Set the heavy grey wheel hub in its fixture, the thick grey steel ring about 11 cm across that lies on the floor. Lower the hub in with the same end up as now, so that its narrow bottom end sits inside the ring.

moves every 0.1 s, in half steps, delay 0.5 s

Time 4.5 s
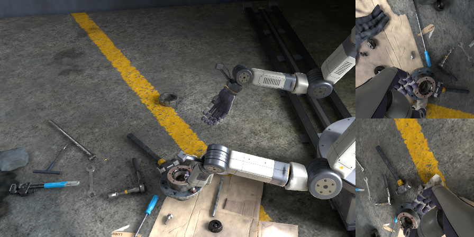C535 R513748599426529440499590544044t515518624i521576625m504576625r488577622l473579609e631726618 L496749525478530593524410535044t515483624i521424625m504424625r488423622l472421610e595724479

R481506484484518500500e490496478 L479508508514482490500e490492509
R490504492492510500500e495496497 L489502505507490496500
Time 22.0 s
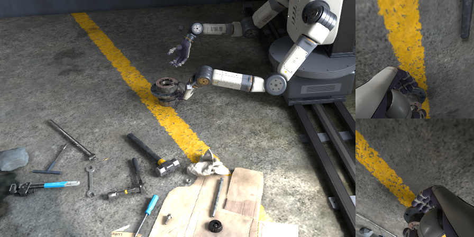C535 R474772782424511435507599509048t515515624i521579626m504578625r488579622l473581610e590749822 L478772695419510558492401507048t515484624i521421626m504421625r488421621l473419609e597751663

hold
hold
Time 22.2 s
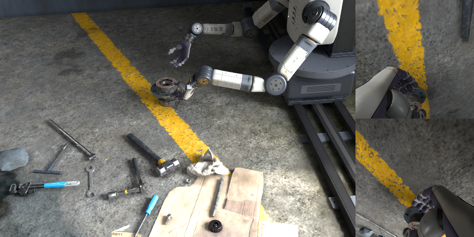C535 R474772782424511435507599509048t515515624i521579626m504578625r488579622l473581610e590749822 L478772695419510558492401507048t515484624i521421626m504421625r488421621l473419609e597751663

done
